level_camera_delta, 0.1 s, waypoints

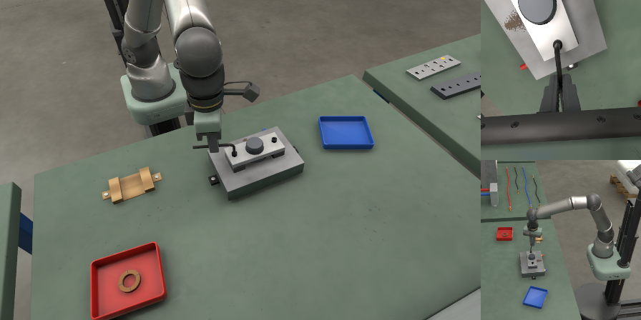R -77 475 434, 0 100 -1, 5 -1 -100, 5. Camera 1443, -3 77 63, 100 4 0

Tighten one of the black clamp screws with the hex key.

R499499512501522501495
